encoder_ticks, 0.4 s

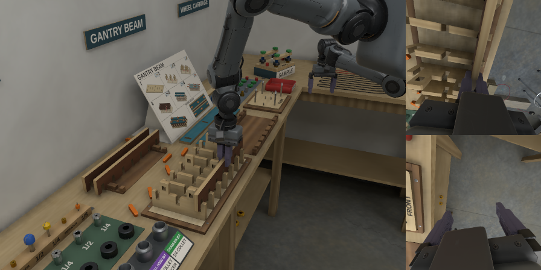R joints 21 3 -16 87 28 -109 13, 534 -197 930, 0 0 -100, -43 -90 0, 94. L joints 19 113 -75 124 -34 -7 51, 162 537 943, -1 1 -100, -77 -64 0, 11. Torso joints 526. Base. Camera -704 1037 1551, 80 -39 -46, -44 -90 -1
2291,2083,1863,3033,2369,813,2195,94,2266,3330,1194,3453,1663,1969,2624,11,526,0,0,2048

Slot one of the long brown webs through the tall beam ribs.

2291,2083,1863,3034,2369,812,2196,94,2265,3328,1184,3446,1680,1975,2614,0,526,0,0,2048
